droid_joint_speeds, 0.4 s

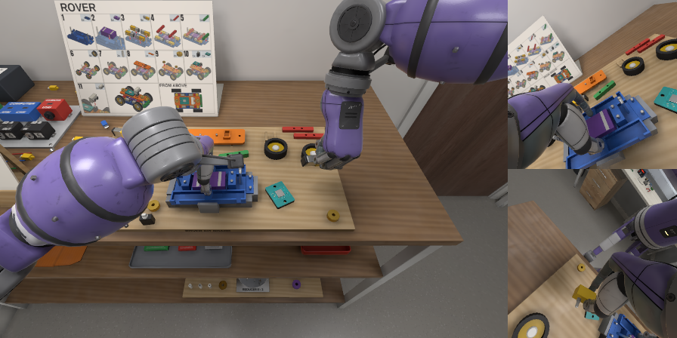R joints 132 37 -107 93 118 -88 -140, 487 -134 919, 28 20 -94, -94 -12 -30, 5, tips 15 31 124, 16 59 125, 6 44 66, -10 41 58. L joints 72 34 -52 127 25 -102 64, 476 95 868, -1 -1 -100, -100 -7 1, 29, tips 14 -18 124, 14 -80 125, 6 -44 65, -10 -42 58. Torso joints 379. Base. Head 0 50. Camera 179 0 1254, 64 0 -77, 0 -100 0

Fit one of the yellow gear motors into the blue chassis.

[0.22, 0.42, 0.19, 0.53, -0.14, 0.32, -0.06, 1.00, 0.002, 0.000, -0.001, 0.000, 0.000, 0.000, 0.000, 0.000, -0.006, 0.000, 0.002, -0.004, 0.23, -0.11, 0.23, -0.16, 0.53, -0.12, -0.05, 0.68, 0.000, -0.003, 0.000, 0.000, 0.010, 0.000, 0.000, -0.001, 0.013, 0.000, 0.005, 0.010, 0.001, 0.000, 0.000, 0.000, 0.00, 0.00]
